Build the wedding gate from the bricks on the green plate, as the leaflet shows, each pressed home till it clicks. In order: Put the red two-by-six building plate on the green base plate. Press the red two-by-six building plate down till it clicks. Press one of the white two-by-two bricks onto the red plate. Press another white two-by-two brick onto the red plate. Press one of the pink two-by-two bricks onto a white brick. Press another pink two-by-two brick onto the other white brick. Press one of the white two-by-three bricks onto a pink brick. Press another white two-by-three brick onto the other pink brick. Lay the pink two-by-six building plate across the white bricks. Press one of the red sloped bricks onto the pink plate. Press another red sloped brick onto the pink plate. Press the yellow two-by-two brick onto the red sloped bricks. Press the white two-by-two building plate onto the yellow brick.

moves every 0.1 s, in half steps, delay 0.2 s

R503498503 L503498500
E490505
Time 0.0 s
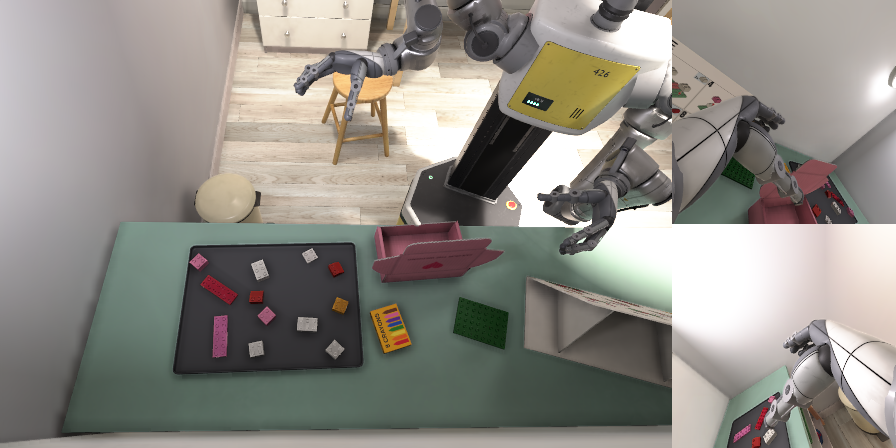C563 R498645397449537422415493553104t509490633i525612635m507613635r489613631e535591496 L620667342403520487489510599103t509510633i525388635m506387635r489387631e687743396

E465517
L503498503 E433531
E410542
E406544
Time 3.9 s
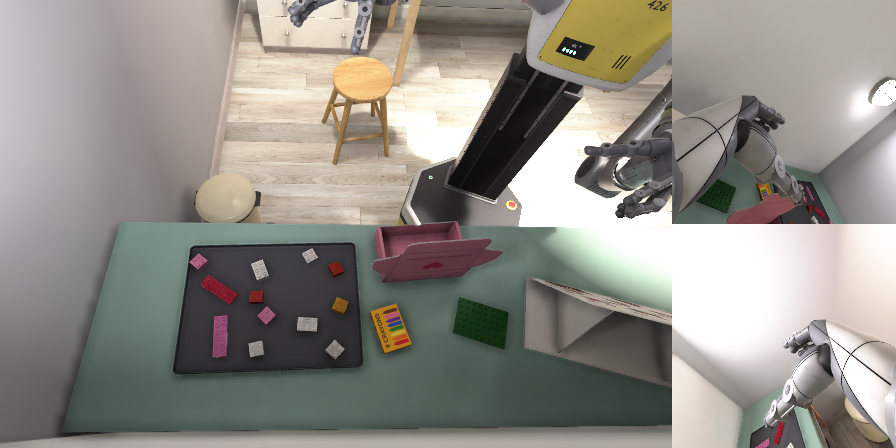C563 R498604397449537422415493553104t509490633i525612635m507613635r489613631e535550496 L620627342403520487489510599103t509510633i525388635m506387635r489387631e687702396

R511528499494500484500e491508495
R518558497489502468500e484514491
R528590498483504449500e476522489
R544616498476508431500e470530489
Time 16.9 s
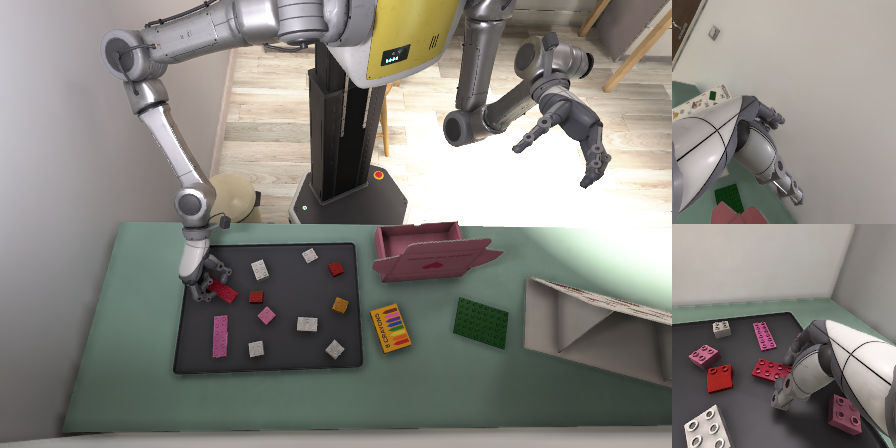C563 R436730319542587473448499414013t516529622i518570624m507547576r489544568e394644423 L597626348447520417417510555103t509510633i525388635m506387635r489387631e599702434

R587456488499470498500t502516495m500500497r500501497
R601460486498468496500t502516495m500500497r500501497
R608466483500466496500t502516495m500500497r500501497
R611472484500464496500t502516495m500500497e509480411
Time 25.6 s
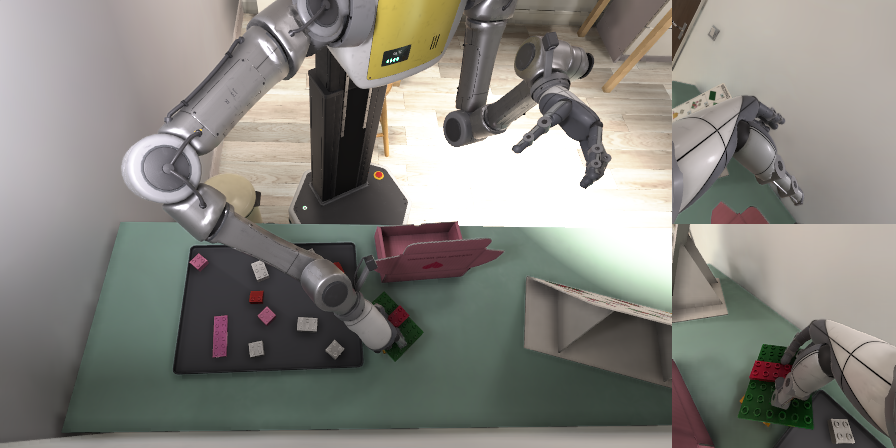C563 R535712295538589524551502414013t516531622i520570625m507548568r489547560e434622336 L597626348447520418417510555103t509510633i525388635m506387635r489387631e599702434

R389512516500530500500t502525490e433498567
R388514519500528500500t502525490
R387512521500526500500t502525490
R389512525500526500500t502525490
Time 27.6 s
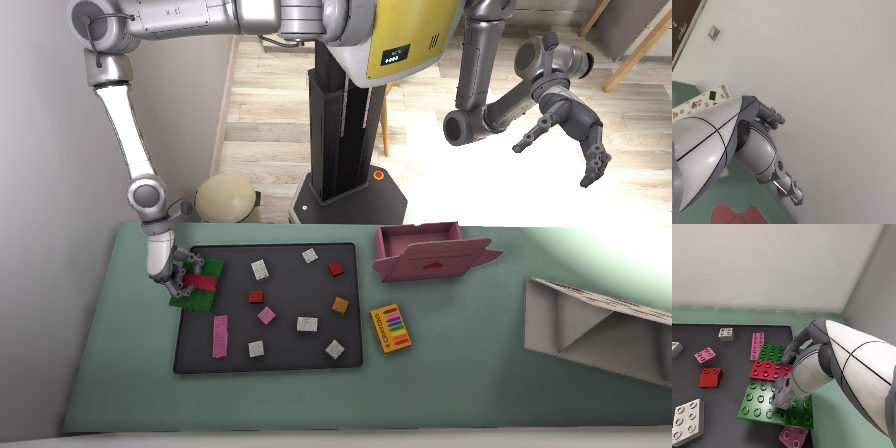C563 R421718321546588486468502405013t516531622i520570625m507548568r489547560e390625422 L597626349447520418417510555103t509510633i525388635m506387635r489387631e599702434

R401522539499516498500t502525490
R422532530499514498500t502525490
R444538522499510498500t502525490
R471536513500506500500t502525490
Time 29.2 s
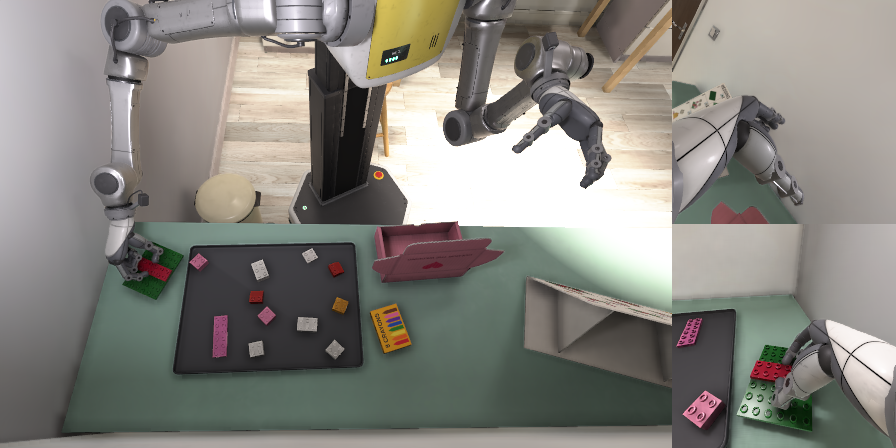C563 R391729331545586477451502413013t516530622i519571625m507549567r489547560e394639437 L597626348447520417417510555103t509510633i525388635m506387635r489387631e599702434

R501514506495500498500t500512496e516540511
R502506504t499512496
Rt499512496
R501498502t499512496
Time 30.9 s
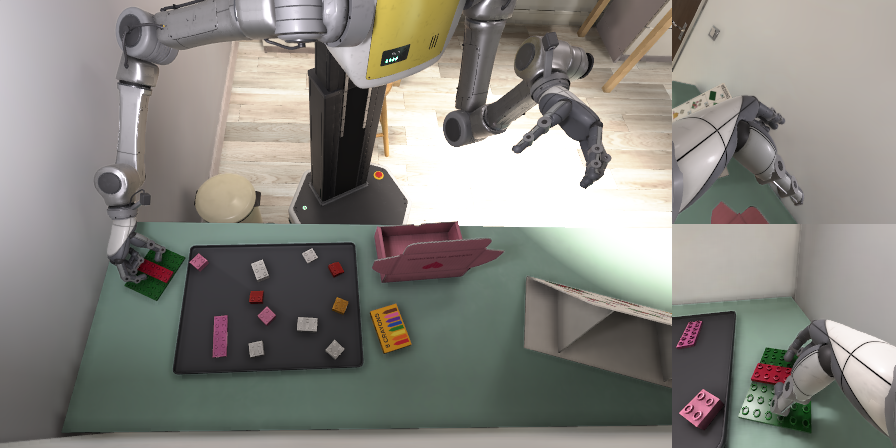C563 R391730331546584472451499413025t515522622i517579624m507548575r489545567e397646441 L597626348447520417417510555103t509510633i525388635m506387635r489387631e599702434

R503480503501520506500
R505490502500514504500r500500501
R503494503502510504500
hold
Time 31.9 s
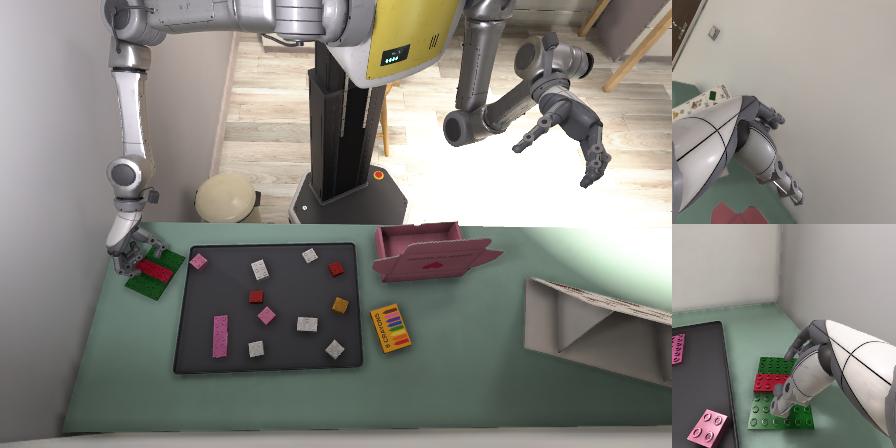C563 R392724331536587466436497423026t515521622i517580624m507547580r489544571e394636442 L597626348447520417417510555103t509510633i525388635m506387635r489387631e599702434

Rt510560495i503560491m497558555r497525550
Rt513570479i508559480m498605532r493580552
Rt510550478i509538479m500606495r493609515
Rt506527483i509515487r495587485
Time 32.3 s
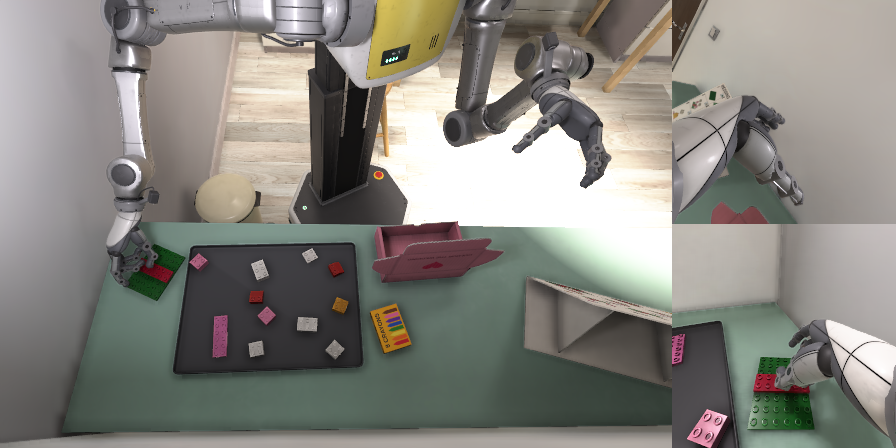C563 R392724331536587466436497423024t521562626i518628623m504577630r488552608e394636442 L597626348447520417417510555103t509510633i525388635m506387635r489387631e599702434

Rt502510491i506505495m501512491r499531486
Rt500502498i499490510m500495505r500503497
Rt498489499i491459528m499451522r501477513
Rt496471495i489423532m500405501r504425510
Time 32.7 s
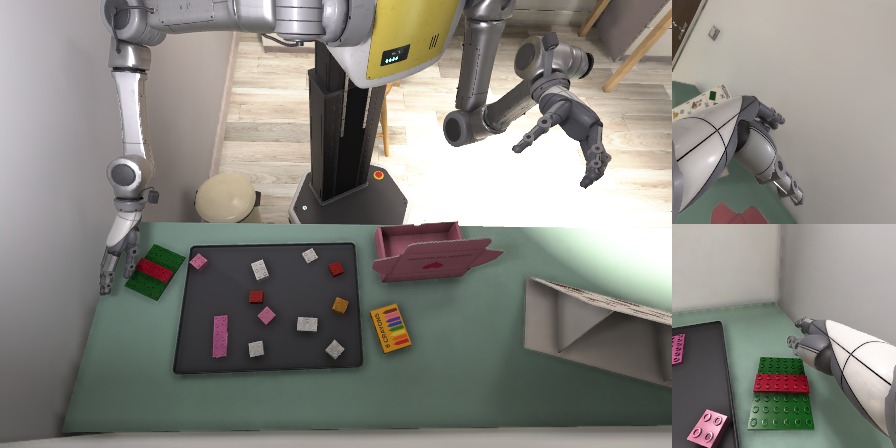C563 R392724331536587466436496423039t530601604i528654606m505659616r482649613e394636442 L597626348447520417417510555103t509510633i525388635m506387635r489387631e599702434

Rt494451484i494412517m502399462r507400474
Rt495457484i500434501m503437449r506422447
Ri502465496r504468450
Rr501496477
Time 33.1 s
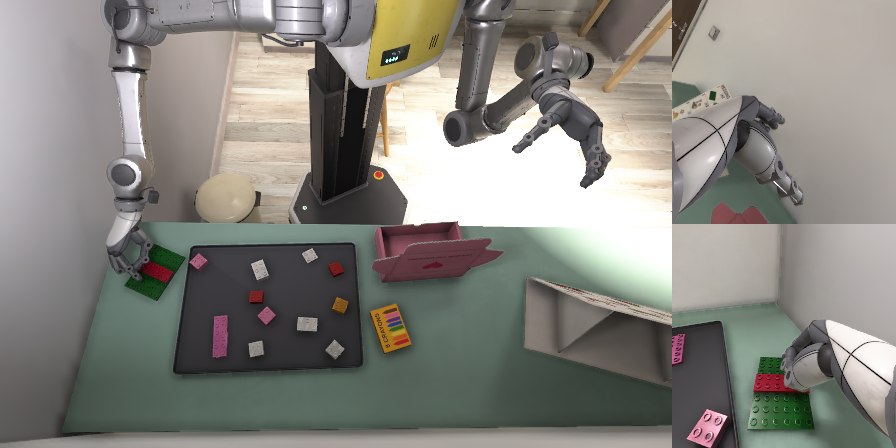C563 R392724331536587466436497423000t524563600i516575639m505554606r487556610e394636442 L597626348447520417417510555103t509510633i525388635m506387635r489387631e599702434

Rt500498497m500499494r500500493
Rt500498499i500498499m500500495
R501498502498504501500t500499499
R503498501499510503500i500499500
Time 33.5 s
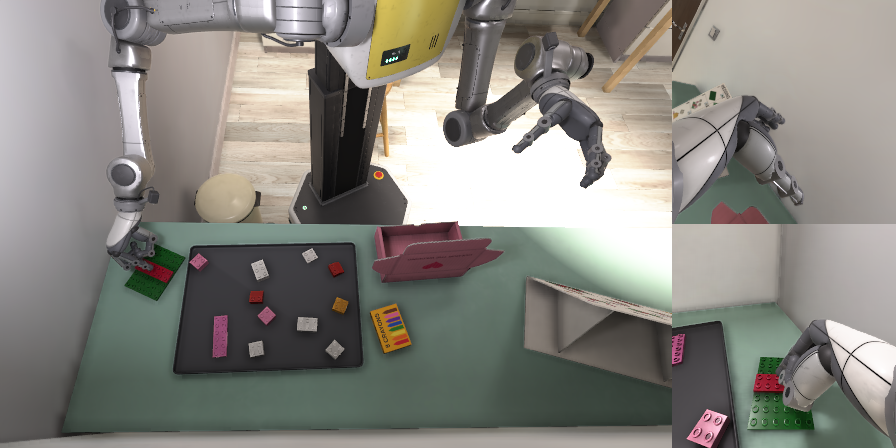C563 R392724331536587466436496423000t523549587i518553635m507547583r489543572e394636442 L597626348447520417417510555103t509510633i525388635m506387635r489387631e599702434

R505496502502520505500
R505496502504526509500i500499500e493482484
R506496504505534511500i500499500e497494488
R506498504505538511500e501512493
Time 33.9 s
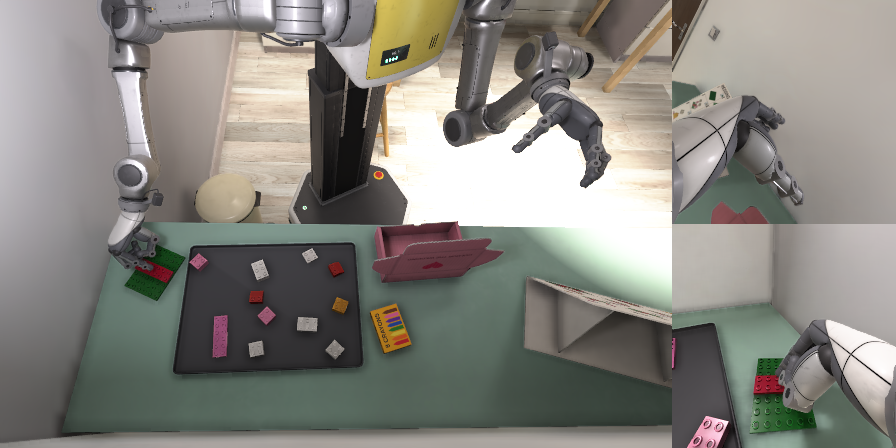C563 R392724331530588463429495429000t523548587i519552635m507547581r489543571e394634441 L597626349447520417417510555103t509510633i525388635m506387635r489387631e599702434

R506498504507538510500e502522486
R506498504507538512500i500501500
R505498502509540511500
R505496502509540511500
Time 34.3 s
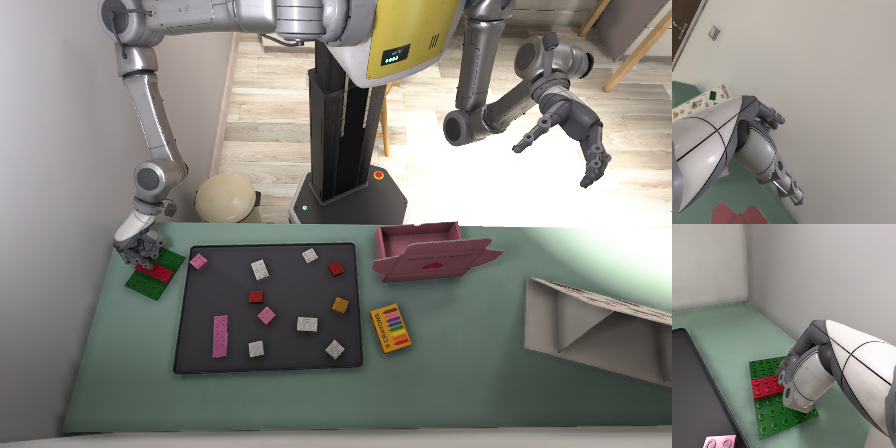C563 R392724331514591461414492449000t523548587i519550634m507547581r489543571e394635439 L597626349447520417417510555103t509510633i525388635m506387635r489387631e599702434

R506496499512538512500e499520448
R506496499514538511500
R505494498514538511500i500502501
R506494499516538511500e506532440
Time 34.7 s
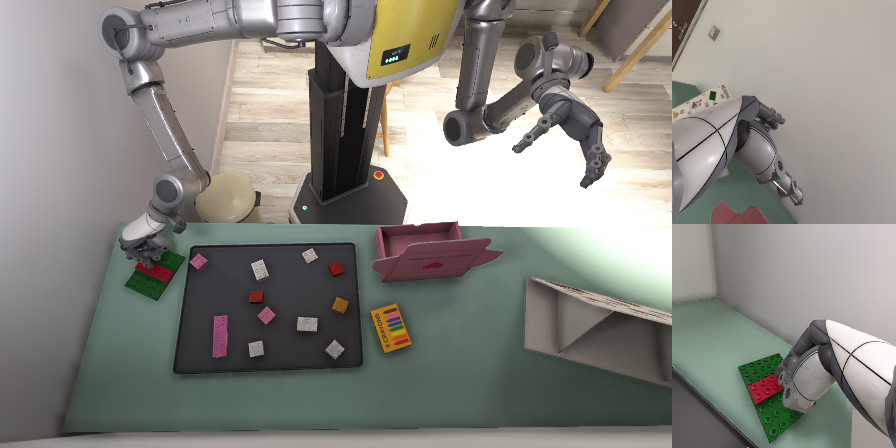C563 R392724332497594466404487473000t522547587i519549634m507547581r489543571e394640432 L597626348447520417417510555103t509510633i525388635m506387635r489387631e599702434

R504494500516538511500
R504494498517538508500
R503494497516538506500
R503494497516538506500e518534437
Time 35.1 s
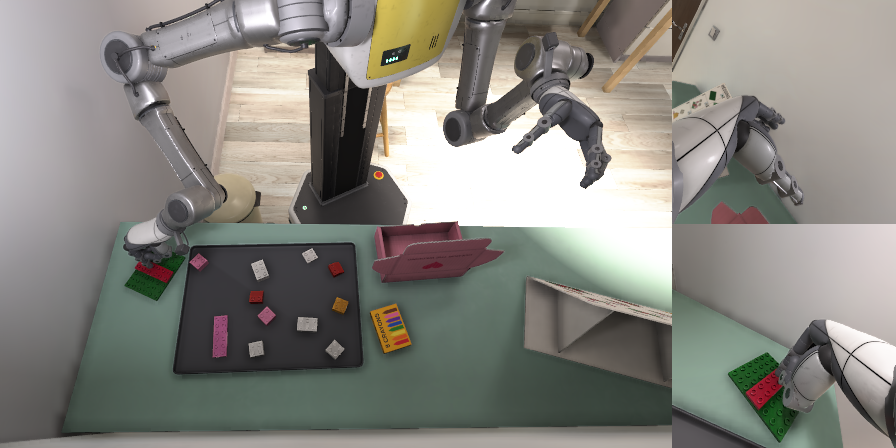C563 R392723332483596478402482498000t523548587i519551634m507547581r489543571e395646421 L597626348447520417417510555103t509510633i525388635m506387635r489387631e599702434

R503496497516538506500e517522429
R501496497516536506500
R501502497514532502500
R502506499512528501500
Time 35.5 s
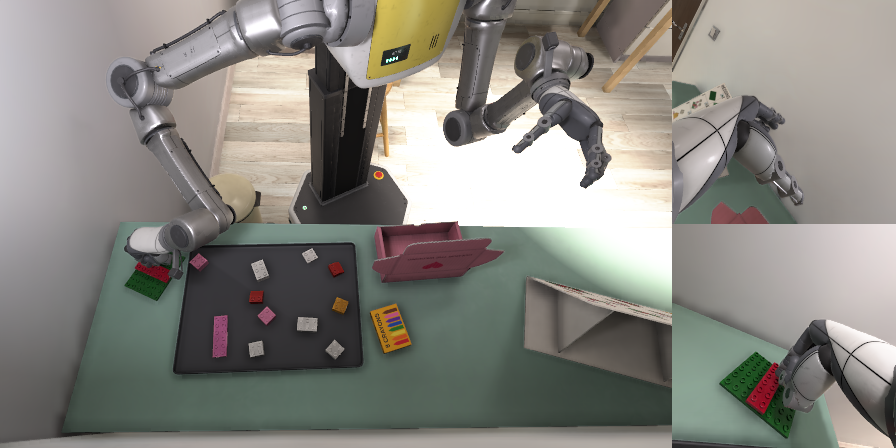C563 R393722332475597494405477521000t523548587i519551634m507547581r489543571e398652409 L597626348447520417417510555103t509510633i525388635m506387635r489387631e599702434

R502510499507520501500
R500512500504512500500
R501508502
hold
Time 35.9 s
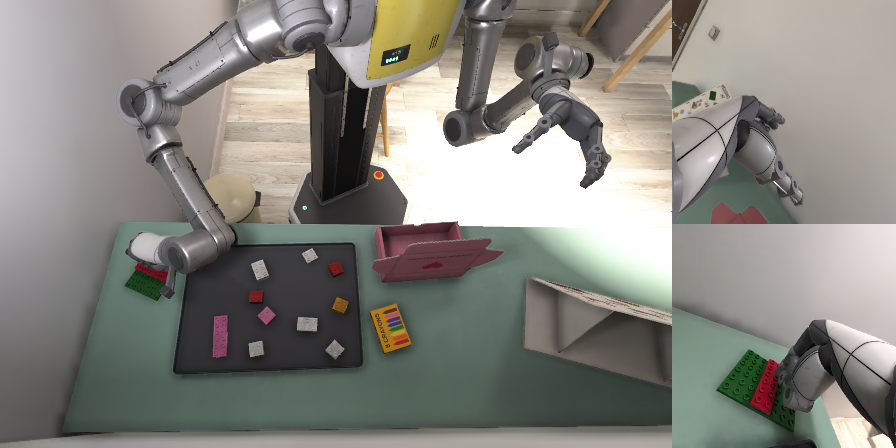C563 R393724332474597506410474536000t523548587i519551634m507547581r489543571e402658401 L597626348447520417417510555103t509510633i525388635m506387635r489387631e599702434

hold
hold
R498506501
R496514500
R496518502e504504494
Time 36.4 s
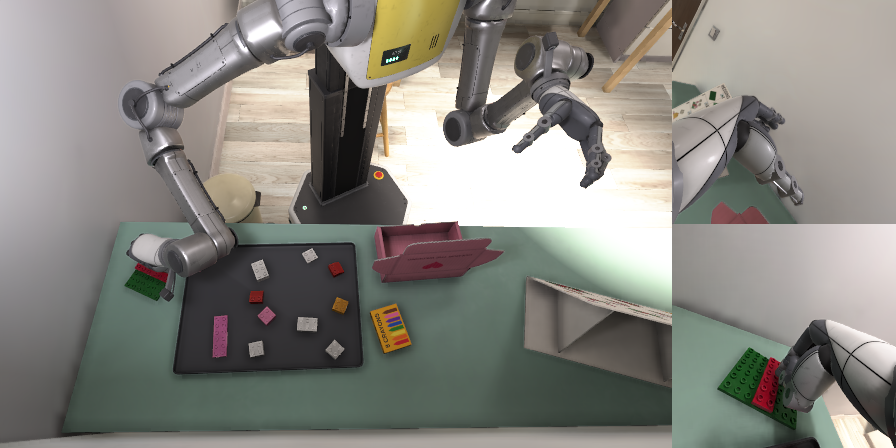C563 R393725332475597507411474536000t523548587i519551634m507547581r489543571e403660400 L597626349447520417417510555103t509510633i525388635m506387635r489387631e599702434

R499518503e504504494
R501516502e505506496
R502522504i499501500e507510495
R501528502
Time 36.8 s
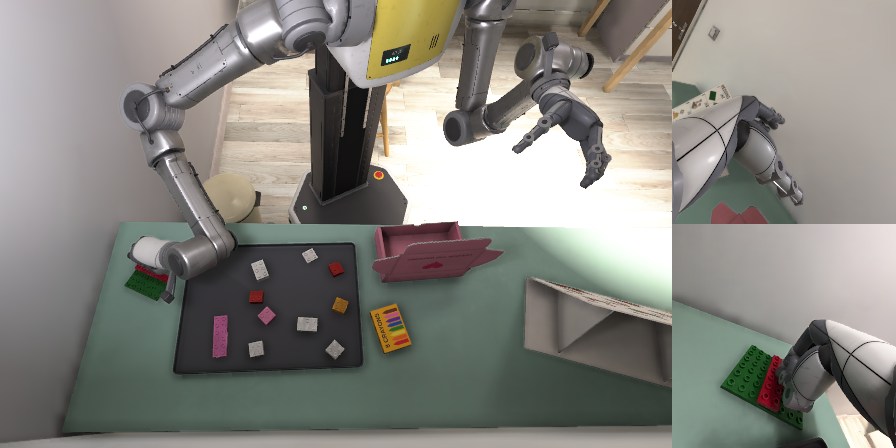C563 R392728332474596507411474536000t523548587i519551634m507547581r489543571e404660399 L597626348447520417417510555103t509510633i525388635m506387635r489387631e599702434

R499534503
R500538504
R499540503
hold
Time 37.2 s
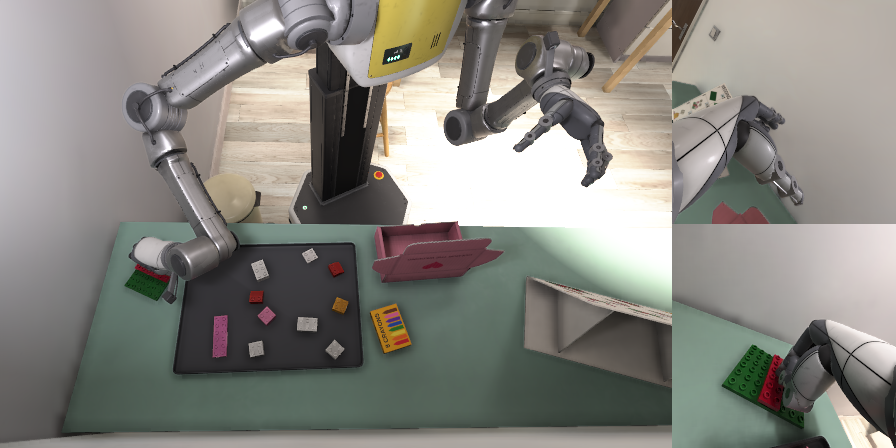C563 R392729332473596506411473536000t523548587i519552634m507547581r489543571e405661399 L598626349447520417417510555103t509510633i525388635m506387635r489387631e599702434

R497540503
hold
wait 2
R497542503
hold
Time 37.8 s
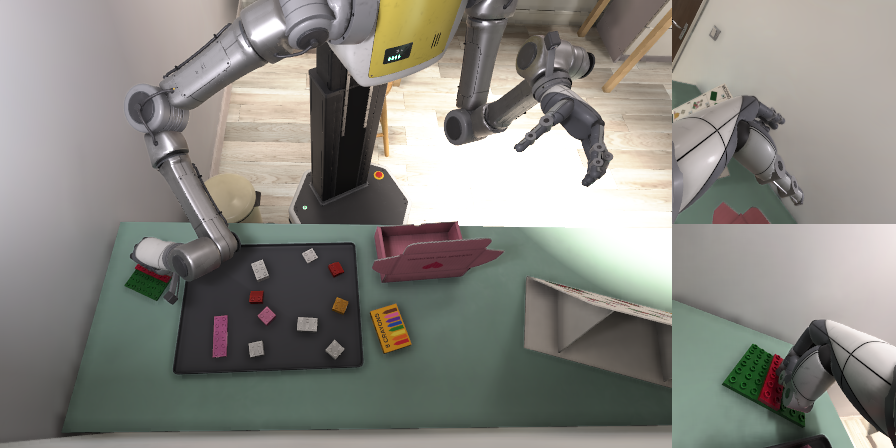C563 R392729331472596506411472536000t523548587i518552635m507547581r489543571e405662398 L598626349447520417417510555103t509510633i525388635m506387635r489387631e599702434

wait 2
R495522504
R495506504
R497498503
R499494503i500501500
R501482502
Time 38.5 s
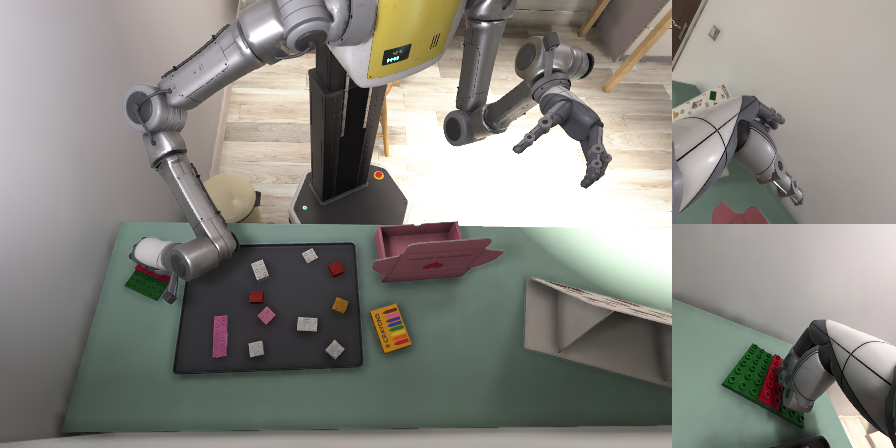C563 R392729332474596507411473536000t523548587i519551634m507547581r489543571e404661399 L597626348447520418417510555103t509510633i525388635m506387635r489387631e599702434

R502472504i499503501
R502478504i500502501
R502490504
hold
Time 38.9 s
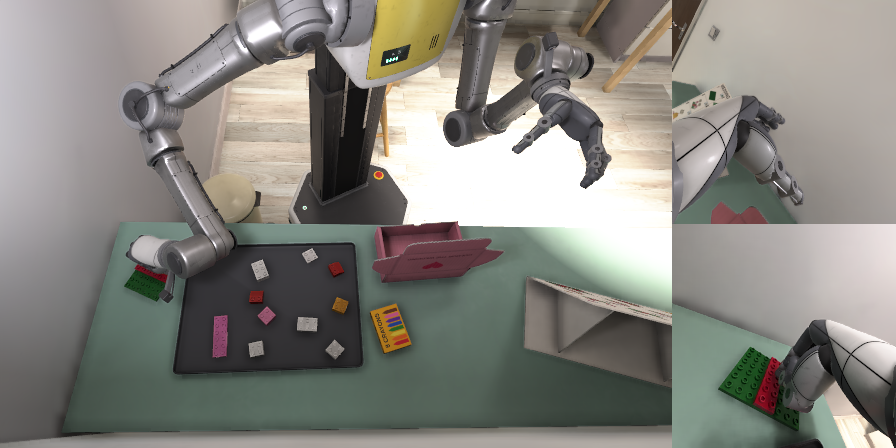C563 R392726332475597507411474536000t522548587i519551634m507547581r489543571e403660400 L597626348447520417417510555103t509510633i525388635m506387635r489387631e599702434

hold
R497506493
R494512487
R495516489498502501500e506504484
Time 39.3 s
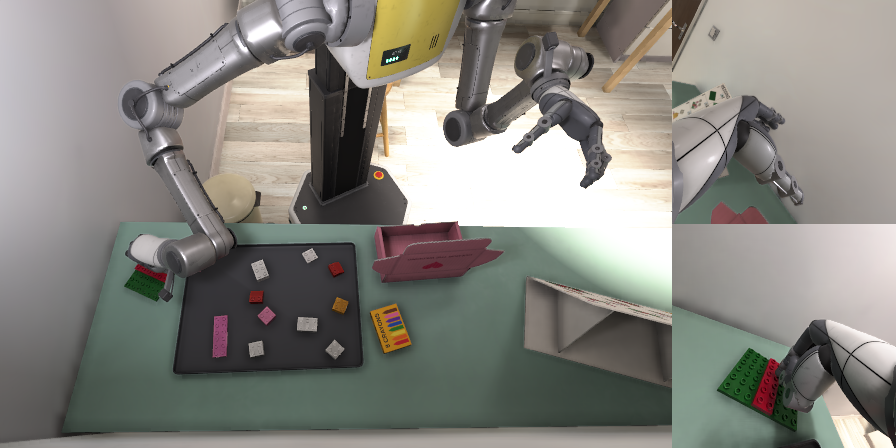C563 R392725332475597507410474536000t523548587i519552635m507547581r489543571e403660400 L597626348447520417417510555103t509510633i525388635m506387635r489387631e599702434

R498516496
R501516502
R502516504
R500522504
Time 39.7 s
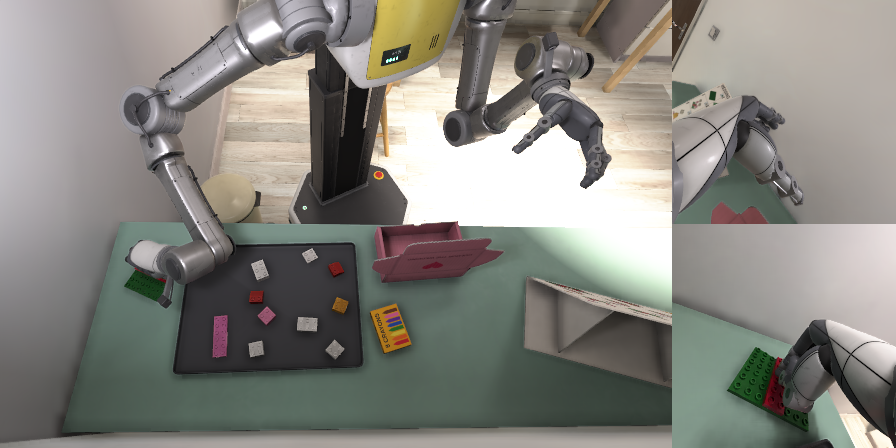C563 R391729329474596506411474537000t523548587i519552635m507547581r489543571e404660398 L597626348447520417417510555103t509510633i525388635m506387635r489387631e599702434

R500528504
R500530504i499499500
R501532506
hold
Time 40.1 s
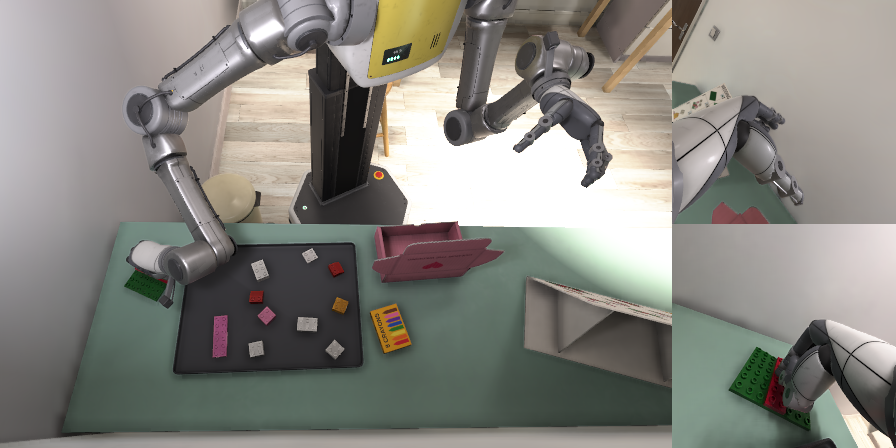C563 R391729329473596505411473537000t523548587i519552635m507547581r489543571e405661397 L598626349447520417417510555103t509510633i525388635m506387635r489387631e599702434

R499532507
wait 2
R499516507
R499502507
R499498507i499500500
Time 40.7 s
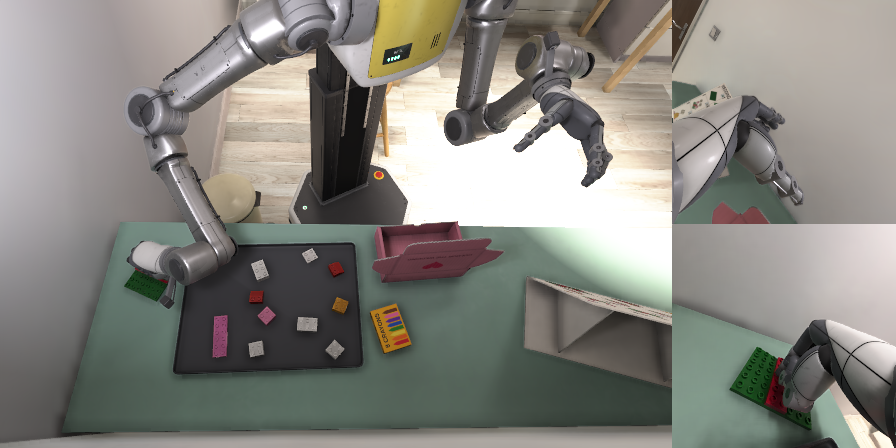C563 R391729329472596505411472537000t523548587i518552635m507547581r489543571e405662397 L598626349447520417417510555103t509510633i525388635m506387635r489387631e599702434

R501494506
R502484505i499501500
R502474504
R502478504i500501500
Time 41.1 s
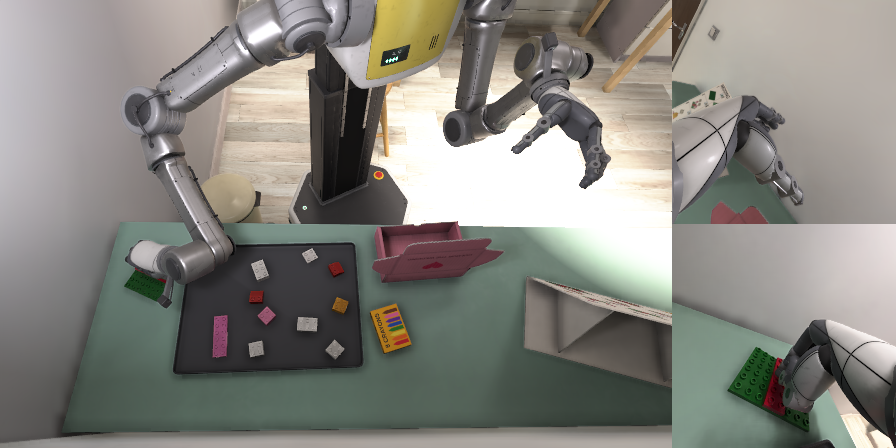C563 R391729329474596506411474537000t523548587i519551634m507547581r489543571e405661398 L597626348447520418417510555103t509510633i525388635m506387635r489387631e599702434

Ri500502501
Ri500502501
hold
hold
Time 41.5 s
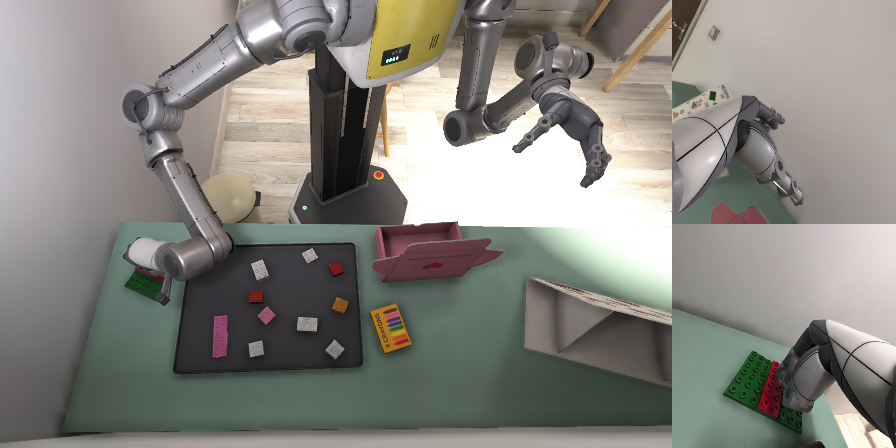C563 R391726330474596506411474537000t522548587i519550634m507547581r489543571e404660399 L597626349447520417417510555103t509510633i525388635m506387635r489387631e599702434

R504504509e498498501
R506512515500498500500
R504518514
R501518506
